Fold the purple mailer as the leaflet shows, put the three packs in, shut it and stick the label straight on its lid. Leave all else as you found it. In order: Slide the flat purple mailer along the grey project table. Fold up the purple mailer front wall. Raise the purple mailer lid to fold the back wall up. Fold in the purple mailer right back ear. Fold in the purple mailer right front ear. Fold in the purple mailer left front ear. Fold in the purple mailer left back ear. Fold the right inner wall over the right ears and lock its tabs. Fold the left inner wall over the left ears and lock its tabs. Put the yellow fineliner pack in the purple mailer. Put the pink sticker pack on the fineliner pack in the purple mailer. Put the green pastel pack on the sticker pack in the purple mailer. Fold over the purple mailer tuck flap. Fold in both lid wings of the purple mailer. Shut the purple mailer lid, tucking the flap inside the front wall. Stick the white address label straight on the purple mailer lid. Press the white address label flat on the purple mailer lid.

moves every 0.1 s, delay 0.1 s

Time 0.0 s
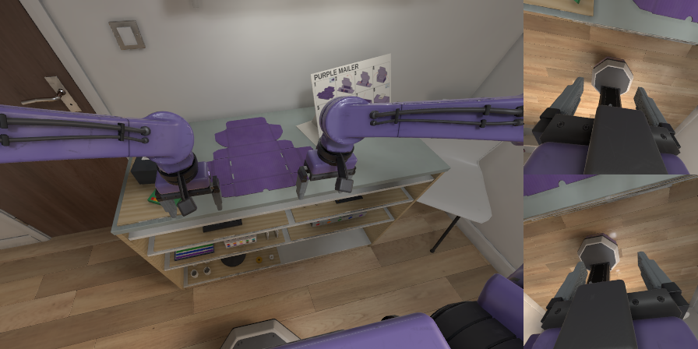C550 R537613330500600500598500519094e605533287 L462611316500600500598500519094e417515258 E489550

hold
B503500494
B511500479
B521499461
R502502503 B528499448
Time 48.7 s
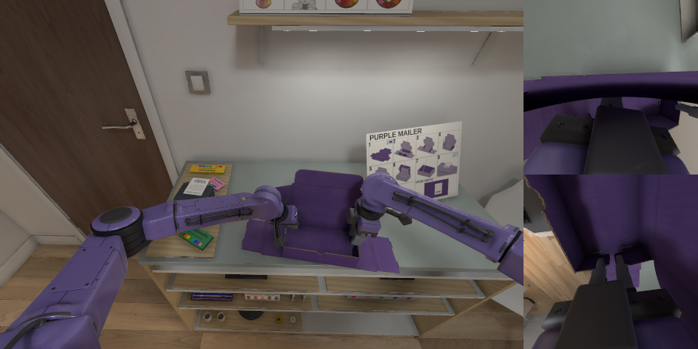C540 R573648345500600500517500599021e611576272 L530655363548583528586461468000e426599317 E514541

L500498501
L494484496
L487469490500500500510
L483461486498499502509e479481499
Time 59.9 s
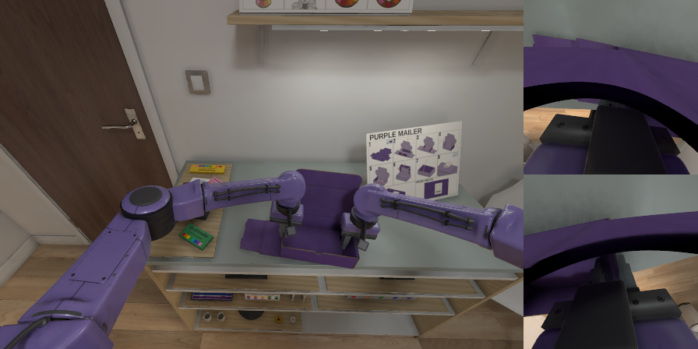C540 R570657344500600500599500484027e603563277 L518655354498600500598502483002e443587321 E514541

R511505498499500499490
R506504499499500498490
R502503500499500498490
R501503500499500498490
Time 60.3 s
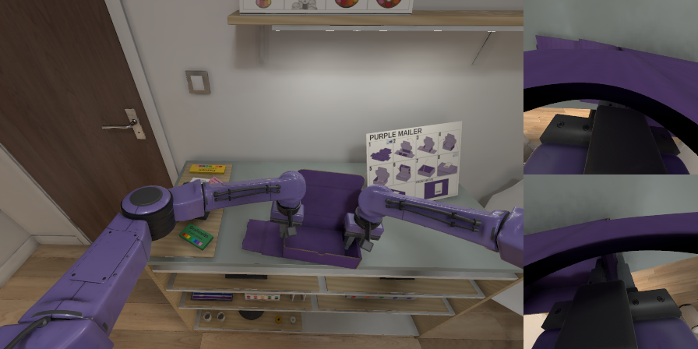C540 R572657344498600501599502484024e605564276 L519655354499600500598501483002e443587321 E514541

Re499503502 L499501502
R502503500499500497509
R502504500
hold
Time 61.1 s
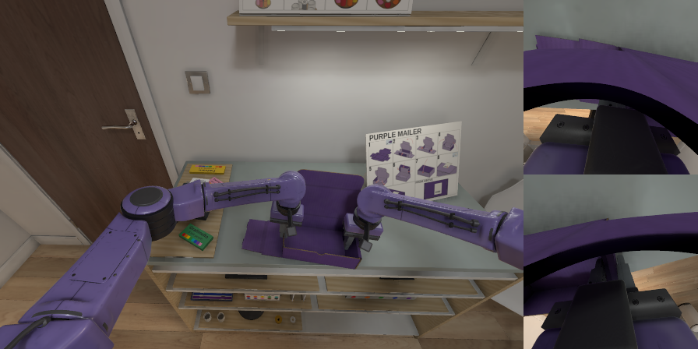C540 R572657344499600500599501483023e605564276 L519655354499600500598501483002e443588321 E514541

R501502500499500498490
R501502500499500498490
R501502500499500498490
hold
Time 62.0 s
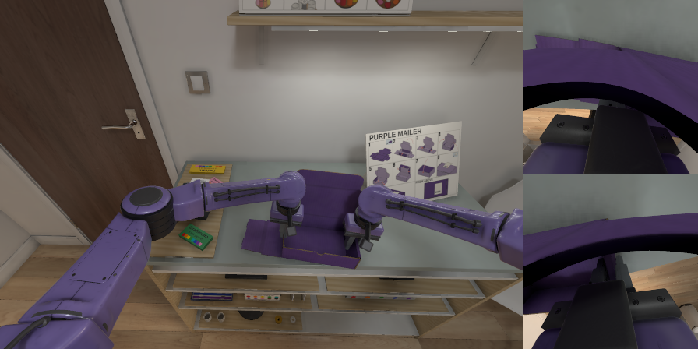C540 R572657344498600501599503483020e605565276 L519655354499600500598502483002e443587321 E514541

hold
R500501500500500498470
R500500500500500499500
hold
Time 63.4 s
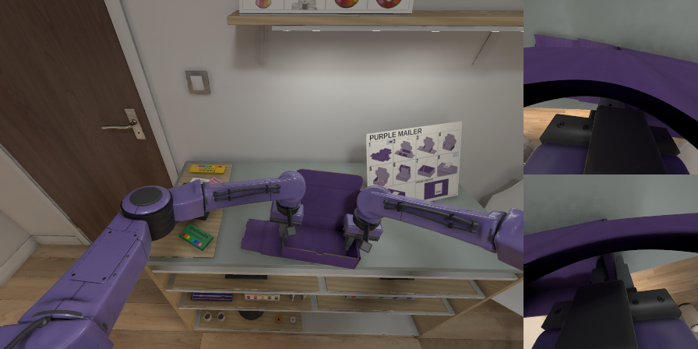C540 R572658343499600500599501483022e605564276 L519655354498600500598502483002e443587321 E514541

R501500500
hold
hold
hold
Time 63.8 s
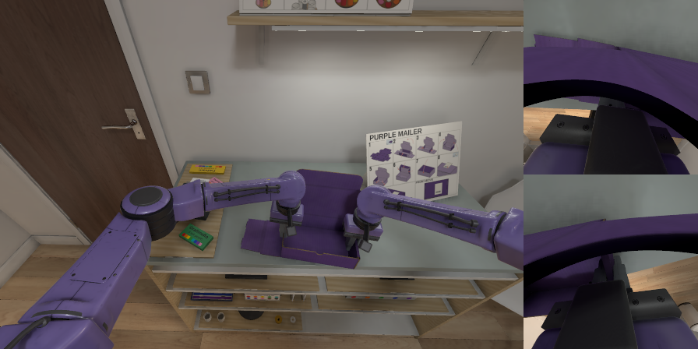C540 R572658343499600500599501483014e605564276 L519655354498600500598502483002e443587321 E514541

hold
hold
hold
R499503500500500500505
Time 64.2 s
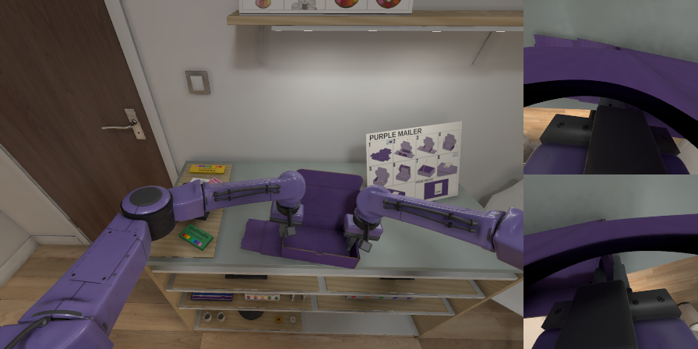C540 R572658343500600500599500483013e604564276 L518655354498600500598502483002e443587321 E514541

R499506500
R499509500
R499512500
R500514500
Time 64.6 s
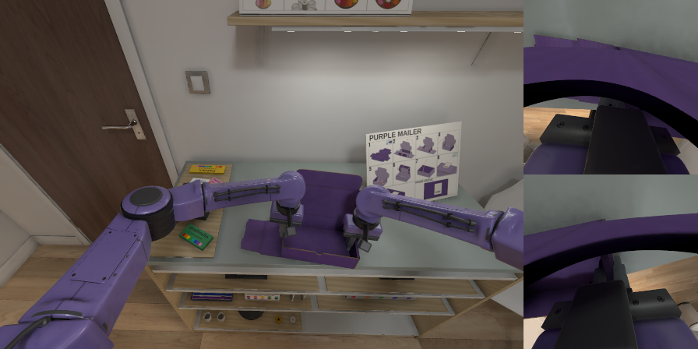C540 R572658344500600500599500483013e604564277 L518655354498600500599502483002e443588321 E514541

R500515500500500501505
R500515500
hold
hold
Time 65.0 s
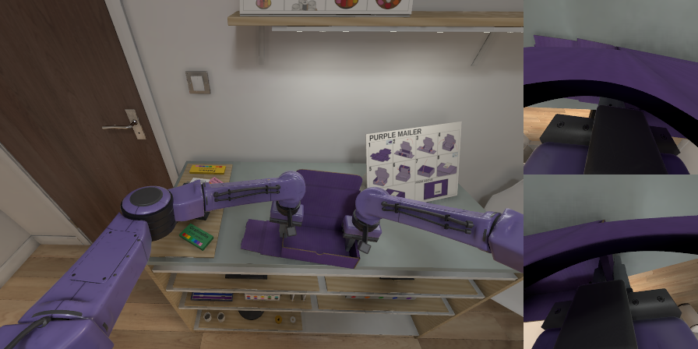C540 R572660344500600501599500484014e604565277 L519655354498600500599502483002e443588321 E514541

hold
hold
hold
R500504500499500500490
R500501500 L500501501500500501520
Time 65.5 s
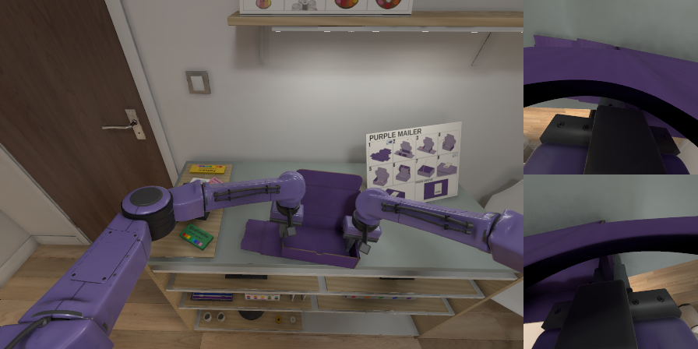C540 R572660344500600501599500483014e604566277 L519655354498600500598502483002e443588321 E514541

R500500500
hold
hold
L500497500
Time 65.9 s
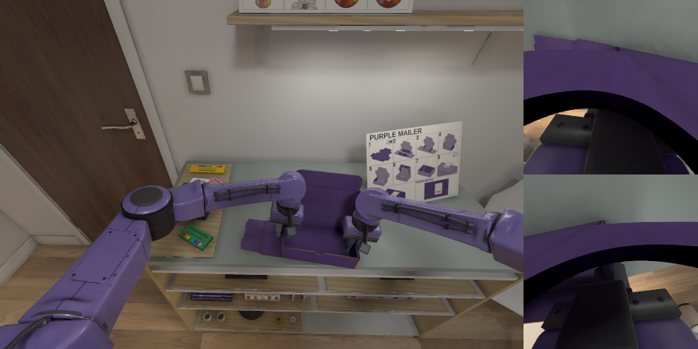C540 R572660344500600500599500483013e604565277 L518655354498600500598502483022e443587321 E514541

L500484500
L499469500
L493463501501497496500
L485466502502492492497e468486500
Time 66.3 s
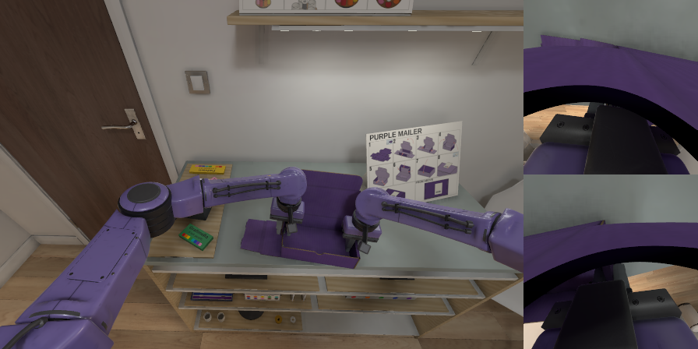C540 R572660344500600500599500483013e604565277 L518651354498600500598502483022e443585321 E514541

L472478503503486485500e444498495
L462489504503481480496e426507487
R500500500500500501500 L454496505504478476500e418511479
R500500500500500503500 L452499505504477475496e417514470
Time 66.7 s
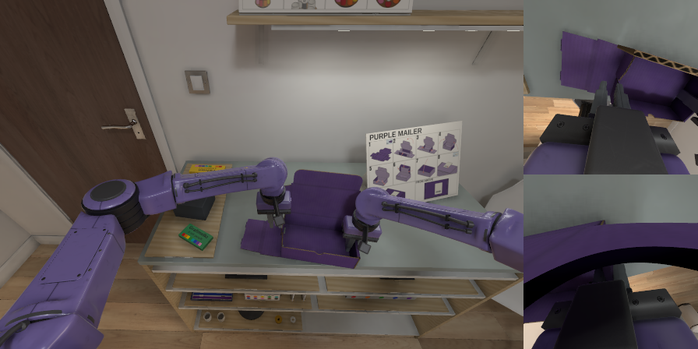C540 R572660344500600500599500484013e604565277 L510642355513599505599487497016e429582320 E514541

R500500500500500504500 L451498505505477474500
R501500500501500505500 L451499505505477474497
R501500499501500506500 L450498506505476474500
R501500499501500506500 L450499506505477474500
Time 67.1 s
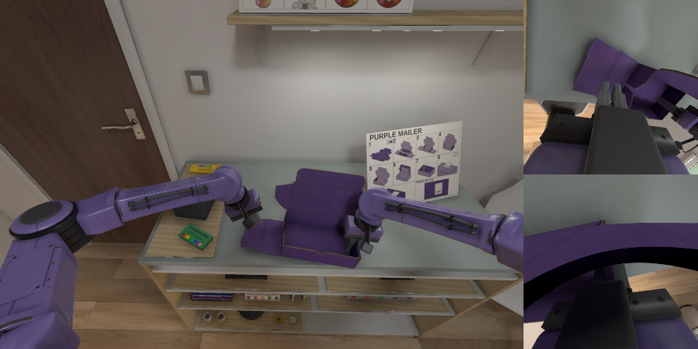C540 R572660344496600501599504484013e605566276 L495642356538591516589459520008e403586309 E514541

R501500499501501506500 L453503506504478476500
R500500500501500505500 L458509505504481478492
L469522504504486483500
R500500500500500502500 L480534503504491487500
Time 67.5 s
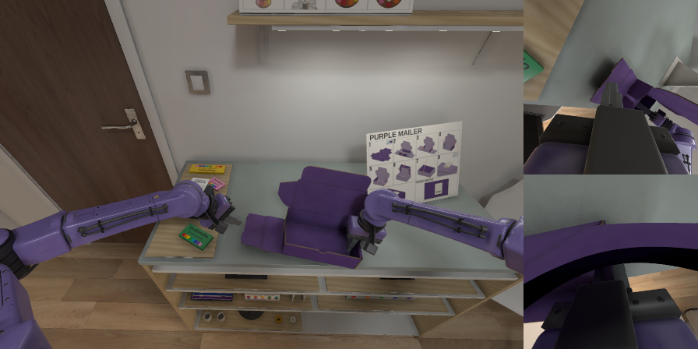C540 R573660343490599502598510483013e608567274 L480643358554578531569437536000e385586293 E514541

L492541501503495492500
L502540500502498495500
L515529497e508514508
L525516496501500498500e511515511
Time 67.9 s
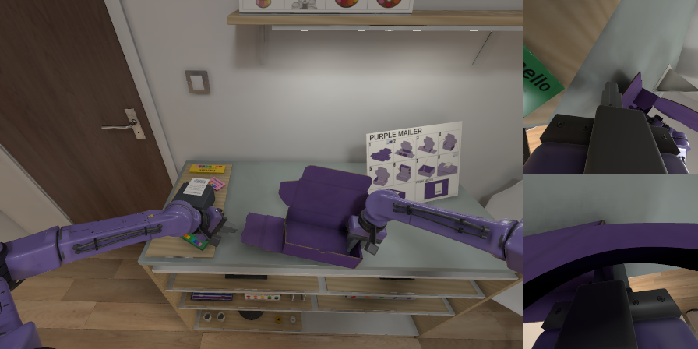C540 R573660343489599502598511483013e608567274 L478655359559571537561430538000e382588289 E514541

L532507494
L533501494501501499500
R500500500500500499500 L527496495501506499500
R499500500499500497500e497502503 L520489496502512497500
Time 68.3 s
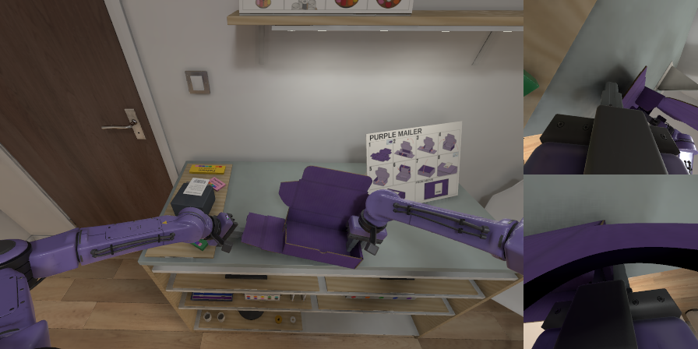C540 R573660343490600502598510483013e608567274 L486658357560571537560429537000e386593293 E514541

R496500500499500496500e494500505 L516485497502519494500
R496500501499500495500 L513483498503524493510
R496500501499500496500 L512483499503528491507
R496500500499500495500 L513484500503531491513
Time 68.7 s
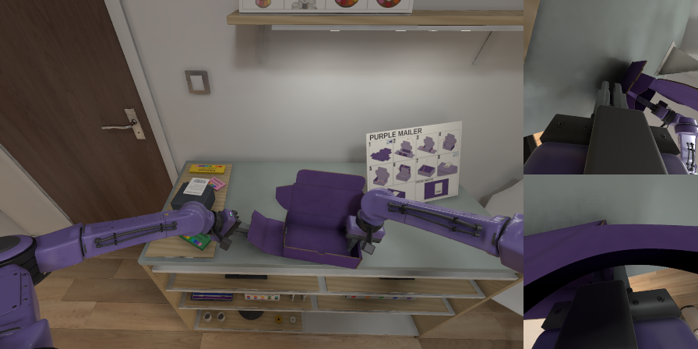C540 R573660343496600501598504483014e606566275 L490655356568567528562426526010e387593294 E514541

R498500500499500495500 L515485499502533490500
R497500500499500496500 L519485499501533491522e524520517
L522486499501530493500e528518520
L525487498500525495508
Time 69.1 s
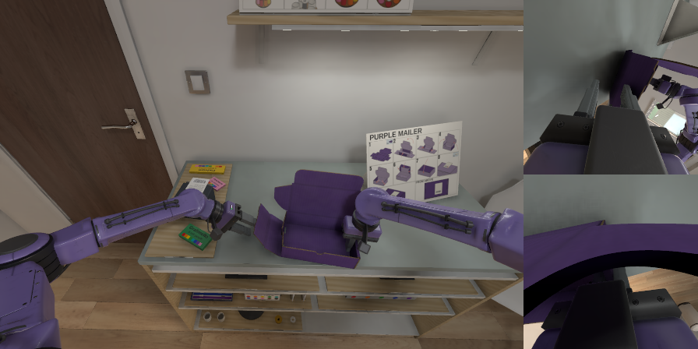C540 R573660344501600500599499483013e604565277 L494650356579561504561421504042e392596298 E514541

L527489497500517497500
L529490496
L530493495
L528496495
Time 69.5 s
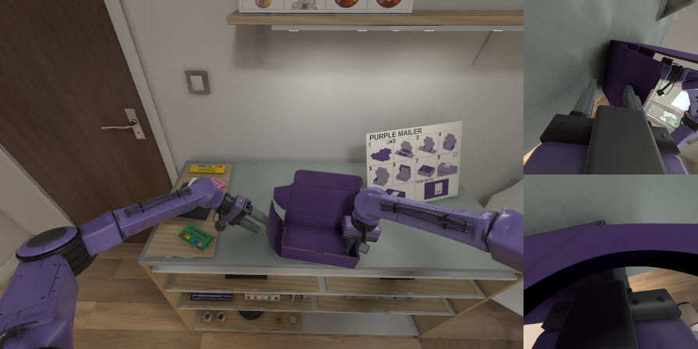C540 R572660344502600500599499483013e603565277 L502647355581557487556418491050e400600304 E514541

L521498496
hold
hold
hold
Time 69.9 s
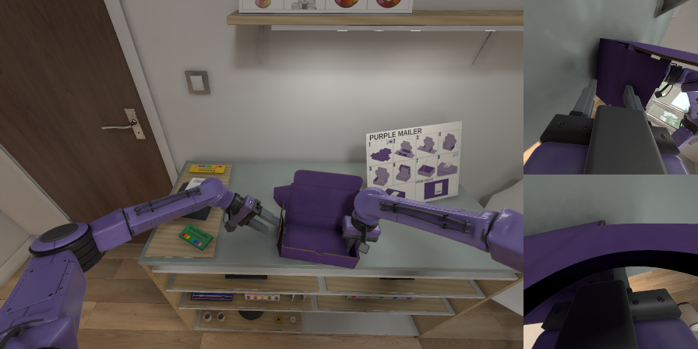C540 R572660344502600500599498483013e603565277 L509646354581557486556418491050e403600307 E514541

hold
hold
L504500499501500502500
L509500499501500504500
L512501498501500506500
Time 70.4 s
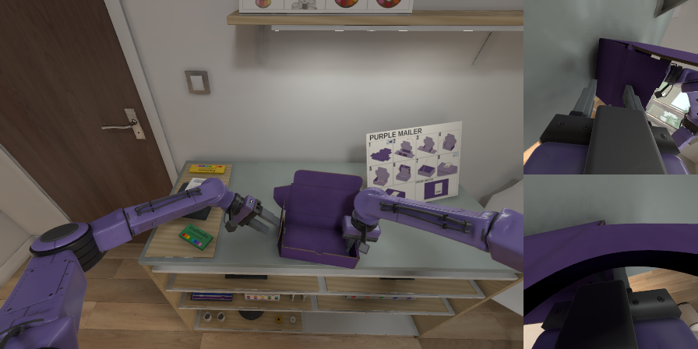C540 R572660344502600500599498483013e603565277 L510646354581557486557418490050e404599307 E514541

L514501498501500506503
L514502497501500506500
L514501497501500507500e512497508
L514501497502501508500
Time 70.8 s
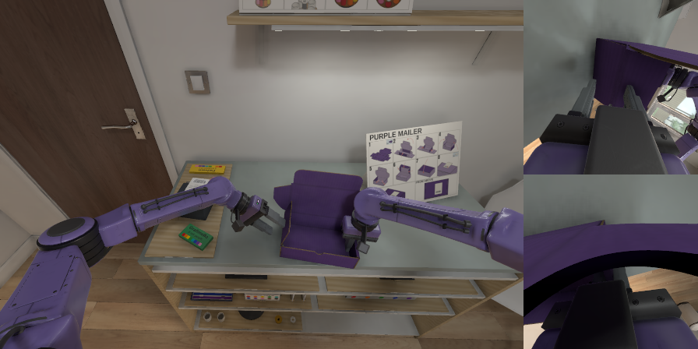C540 R572660344502600500599498483013e603565277 L513646354578562487561421490053e407598309 E514541

L515501497502501510504
L515501497502501512500
L514501497503500515500
L513502497503500517500
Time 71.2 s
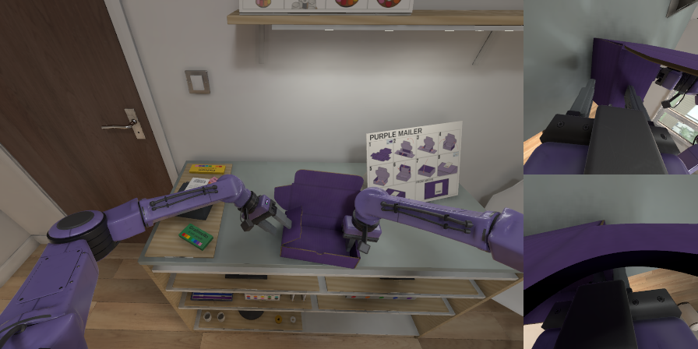C540 R573660344502600500599498483013e604565277 L518646353570570488569428488056e411595312 E514541

L512503497503500518500
L509504498503500520500
L506505499504500522500e531479513
L503506500505500524500e534480512
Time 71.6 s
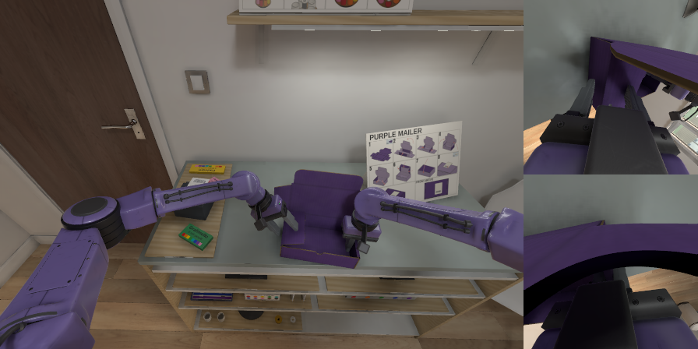C540 R572660344502600500599498483013e603565277 L521647352557582490581443486056e418589316 E514541

L501507500505500525497
L500509500505500525500
L498511501504500525495
L497512501504500525500
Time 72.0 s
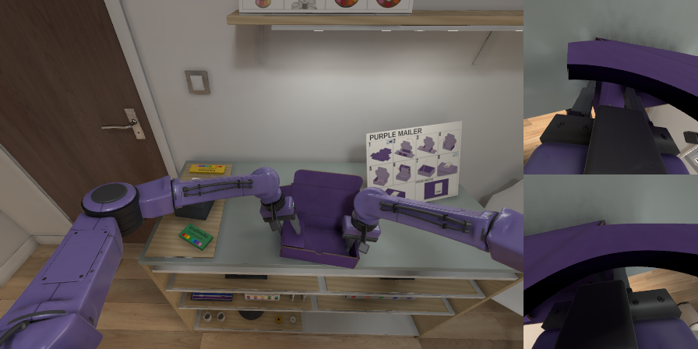C540 R572660344502600500599498483013e603565277 L522649352534594494593466484053e429583320 E514541

L497512501504500524495e542489503
L497512501504500521500e536493501
L497513501503500516496e529498500
L497514501502500510500e517502499
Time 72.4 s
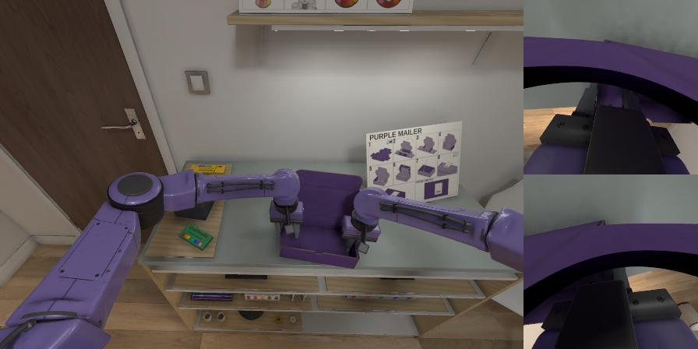C540 R572660344502600500599498483013e603565277 L522652352512599498598488483045e441579321 E514541

L496514501501500505495
L494514501
L492513501500500501486
L488509501
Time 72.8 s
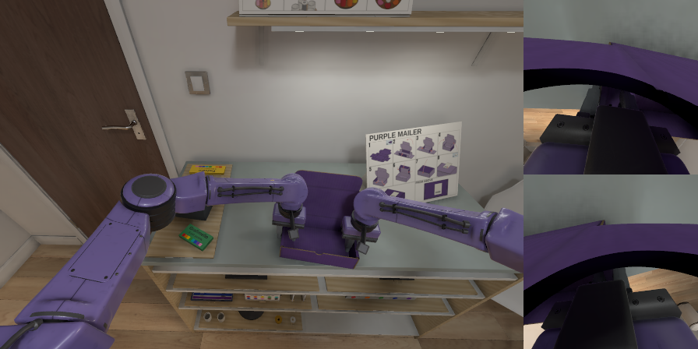C540 R572660344502600500599498483013e603565277 L521657353500600500599500483037e446580321 E514541

L487506501500500501490
L489505501500500501490
L494505501500500502490
L497504501500500503490
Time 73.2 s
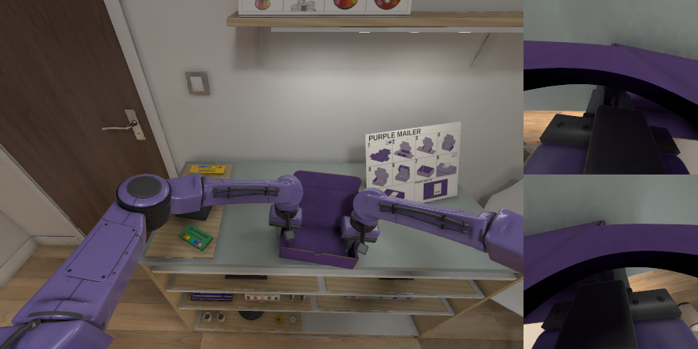C540 R571661344501600500599499483013e603566278 L519657353502600500599498483024e443580322 E514541

L497504501500500503490
hold
L496504501500500503509
L496504501500500504490
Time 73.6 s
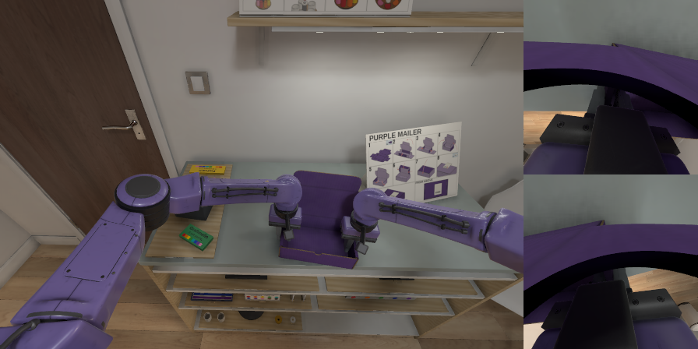C540 R572661344501600500599499483013e603565278 L519657353503600500598497483022e443580322 E514541

L498504501500500503497
hold
L498503501500500502490
L498503501500500502490
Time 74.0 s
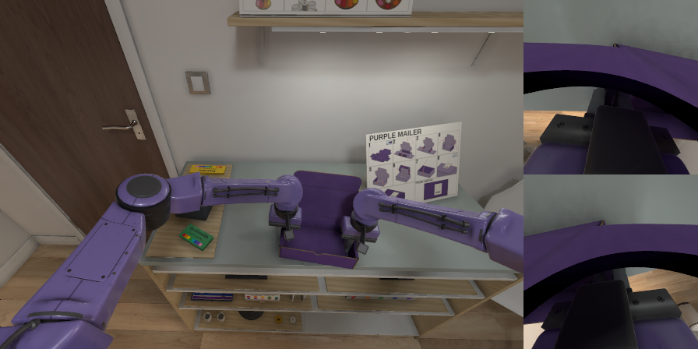C540 R572660344501600500599499483013e603565278 L518658353502600500599498483022e443580322 E514541

L498503501500500501490
L498503500500500502490
L498503500500500502490
L498503500500500502491
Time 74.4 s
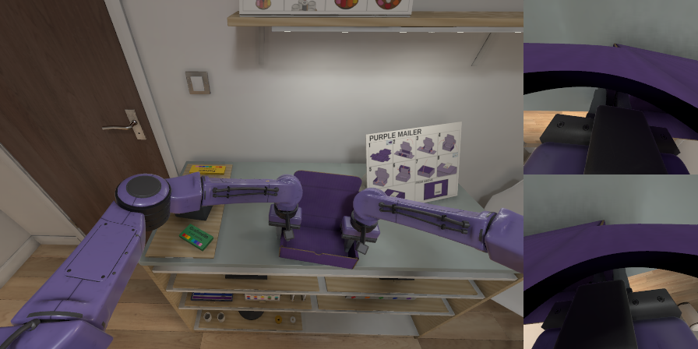C540 R572661344501600500599499483013e603565277 L519657353502600500599498483019e443580321 E514541

hold
L498503500500500503491
L498503500500500503492
L498503500500500503492
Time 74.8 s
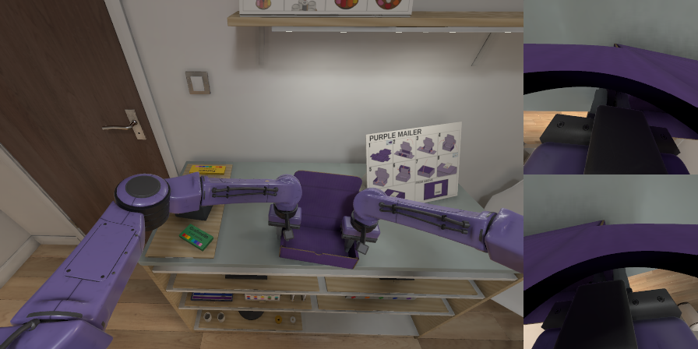C540 R572661344502600500599498483013e603565277 L518657353503600500599497483016e443580321 E514541

hold
hold
hold
hold
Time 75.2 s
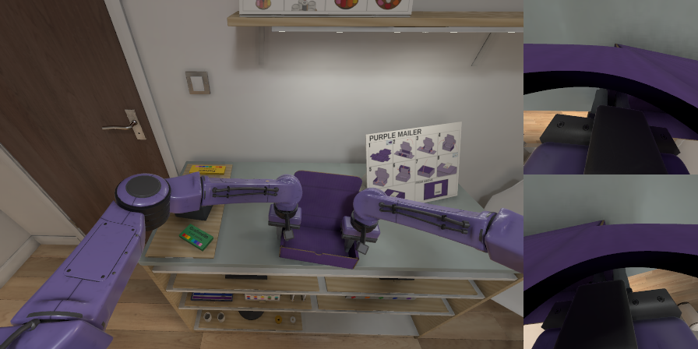C540 R572661344502600500599498483013e603565277 L518657353502600500599498483015e443580321 E514541

hold
L499503500500500502510
L499504500500500502507
hold
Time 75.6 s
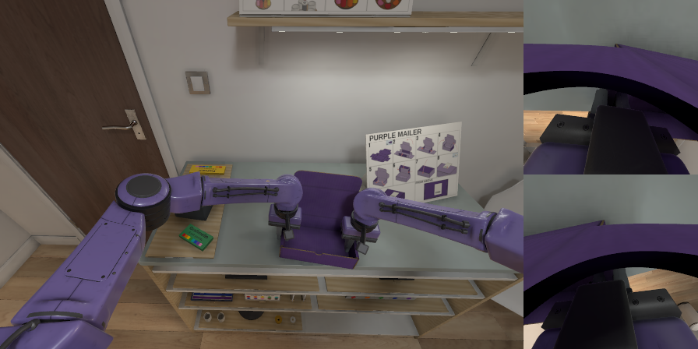C540 R572661344502600500599498483013e603565277 L518658353501600500599499483025e443580321 E514541

L499501500500500501478
hold
L499500500
hold
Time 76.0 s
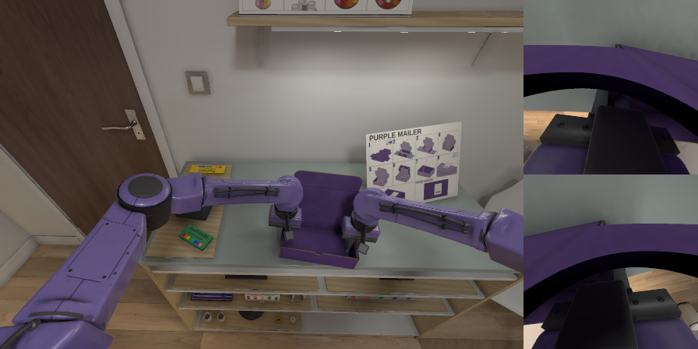C540 R572661344502600500599498483013e603565277 L518658353500600500599499483014e444580321 E514541

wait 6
L499499499
hold
hold
R501500500500500499500
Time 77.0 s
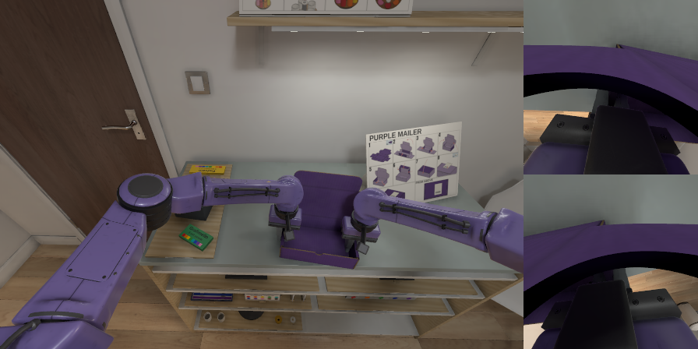C540 R572660343502600500599498483013e603565277 L518658352500600500599500483013e444580321 E514541

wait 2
L500503500500501500505e497505499
L500506500
L499508500
L499511500
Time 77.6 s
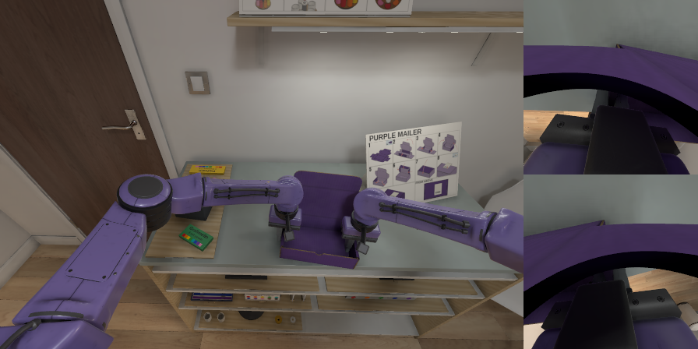C540 R572661344502600500599498484013e603565277 L518658353500600500599500483013e443580321 E514541

L499514500500500500500
L499515500500500500505
hold
L499513499
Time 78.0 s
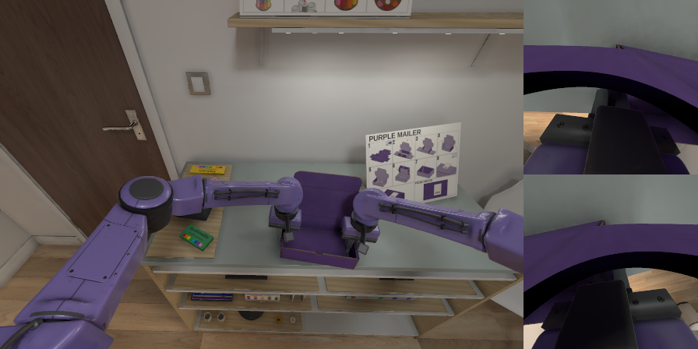C540 R572661344502600500599498483013e603566278 L518660353501600500599500483014e444582322 E514541

hold
hold
hold
hold
